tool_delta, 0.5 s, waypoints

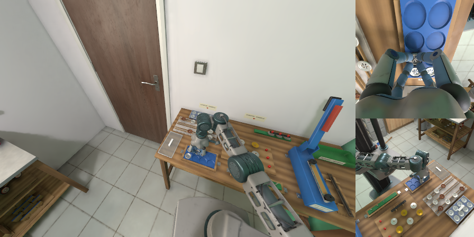R 129 681 406, 0 100 0, -92 0 -40, 19, tips 0 -19 157, 19 0 157, 0 19 157, -19 0 158. Base. Camera 718, 0 70 72, 100 0 0

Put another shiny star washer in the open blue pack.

R498499492500500500524t500487500i511500500m500511501r488500500 B500500500
